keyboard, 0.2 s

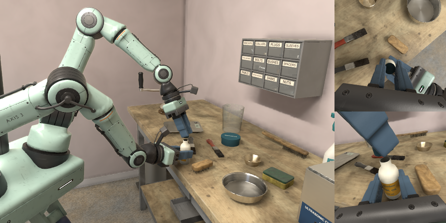R 69 423 848, 78 24 58, 60 0 -80, 37. L 70 344 849, 38 90 -21, -47 0 -88, 23. Camera 467, 0 30 95, 100 0 0

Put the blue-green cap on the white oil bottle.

R> x5 L> f1 s1 x4
